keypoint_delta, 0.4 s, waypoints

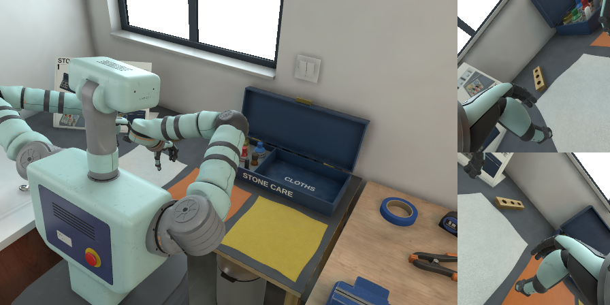R -195 758 1010, 0 100 -2, 53 1 85, 53, tips 13 6 104, 18 72 105, 4 72 105. L -367 749 1133, 1 100 -1, -53 0 -85, 52, tips 13 -7 104, 17 -71 105, 3 -71 105. Base. Camera 849, 2 57 82, 100 -3 0

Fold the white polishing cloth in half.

R488522506503500503498500496t500499500i500500500m500501500 L489525500494500495498502503t500499500i500500500m500501500 B500500500
